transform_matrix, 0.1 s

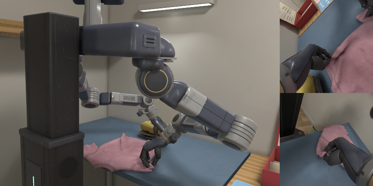R 322 -47 13, 1 6 -100, -46 89 5, 1, tips 16 42 121, 21 57 123, 4 60 124, -13 59 122, -27 61 109. L 553 59 22, 4 9 -100, -10 99 8, 0, tips 20 -49 121, 29 -58 126, 4 -51 123, -12 -49 122, -27 -51 110. Base. Camera -482 -603 484, 78 61 -16, 62 -78 4
right matrix: -0.889 -0.458 0.005 0.322 -0.457 0.887 0.064 -0.047 -0.034 0.054 -0.998 0.013; gripper: 0.001; thumb: 0.016 0.042 0.121; index: 0.021 0.057 0.123; middle: 0.004 0.060 0.124; ring: -0.013 0.059 0.122; little: -0.027 0.061 0.109
left matrix: -0.994 -0.096 0.043 0.553 -0.092 0.992 0.089 0.059 -0.051 0.084 -0.995 0.022; gripper: 0.000; thumb: 0.020 -0.049 0.121; index: 0.029 -0.058 0.126; middle: 0.004 -0.051 0.123; ring: -0.012 -0.049 0.122; little: -0.027 -0.051 0.110
base: 0.000 0.000 0.000

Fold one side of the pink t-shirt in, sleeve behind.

right matrix: -0.888 -0.459 0.006 0.322 -0.458 0.887 0.060 -0.046 -0.033 0.051 -0.998 0.011; gripper: 0.000; thumb: 0.019 0.063 0.111; index: 0.020 0.045 0.119; middle: 0.004 0.054 0.122; ring: -0.013 0.057 0.122; little: -0.027 0.060 0.109
left thumb: 0.020 -0.072 0.107; index: 0.020 -0.037 0.116; middle: 0.005 -0.045 0.120
